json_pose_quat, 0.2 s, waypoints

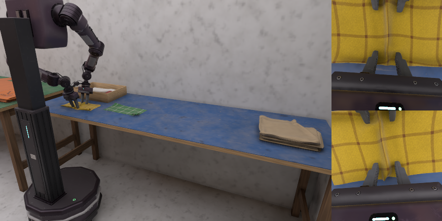R 333 22 16, -28 -1 -96, -2 100 0, 34. L 230 15 16, 28 0 -96, 1 -100 0, 37. Base. Camera -945 -1266 576, 85 39 -35, 41 -91 0
{"right": {"position": [0.333, 0.022, 0.016], "rotation": [0.141, 0.008, -0.990, 0.002], "gripper": 0.034}, "left": {"position": [0.230, 0.015, 0.016], "rotation": [0.001, 0.990, 0.006, 0.139], "gripper": 0.037}, "base": [0.000, 0.000, 0.000]}

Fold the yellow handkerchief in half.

{"right": {"position": [0.333, 0.021, 0.014], "rotation": [0.142, 0.007, -0.990, 0.002], "gripper": 0.033}, "left": {"position": [0.230, 0.015, 0.012], "gripper": 0.034}}
